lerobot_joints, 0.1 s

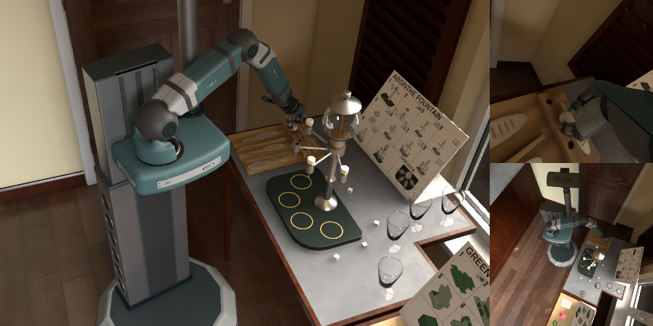R joints -102 66 84 -6 0, -85 637 63, 0 0 -100, -20 98 0, 10, tips 15 28 124, 16 62 125, 6 44 71. Torso joints 706. Base. Camera 1185 -515 1415, -60 43 -67, 56 83 4
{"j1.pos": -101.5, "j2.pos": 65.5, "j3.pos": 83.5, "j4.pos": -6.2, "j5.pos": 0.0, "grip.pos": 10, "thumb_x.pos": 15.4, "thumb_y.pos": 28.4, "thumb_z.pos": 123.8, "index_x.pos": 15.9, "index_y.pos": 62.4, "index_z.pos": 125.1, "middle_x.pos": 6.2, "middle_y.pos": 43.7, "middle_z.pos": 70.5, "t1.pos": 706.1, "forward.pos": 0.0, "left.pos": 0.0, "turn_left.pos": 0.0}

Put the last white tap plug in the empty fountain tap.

{"j1.pos": -101.3, "j2.pos": 61.4, "j3.pos": 86.6, "j4.pos": -5.1, "j5.pos": -0.2, "grip.pos": 0, "thumb_x.pos": 16.3, "thumb_y.pos": 41.2, "thumb_z.pos": 120.9, "index_x.pos": 17.5, "index_y.pos": 50.6, "index_z.pos": 121.6, "middle_x.pos": 6.2, "middle_y.pos": 43.7, "middle_z.pos": 67.5, "t1.pos": 706.2, "forward.pos": 0.0, "left.pos": 0.0, "turn_left.pos": 0.0}
